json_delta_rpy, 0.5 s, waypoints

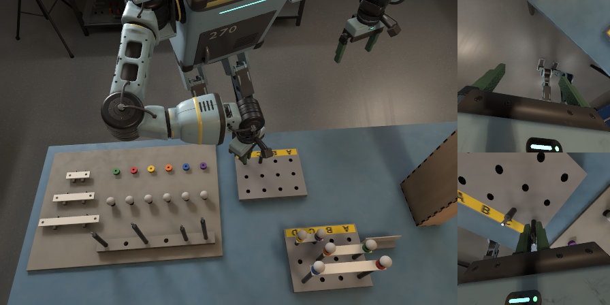R 439 -132 60, 0 0 -100, 41 -91 0, 11. L 332 300 229, 0 0 -100, 0 -100 0, 110. Base. Camera 881 -406 923, -47 23 -85, 44 90 0

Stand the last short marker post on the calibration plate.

{"right": {"position": {"x": 0.0, "y": 0.0, "z": -9.5}, "grip": 0.00}, "base": {"forward": 0.0, "left": 0.2, "turn_left": 0.0}}
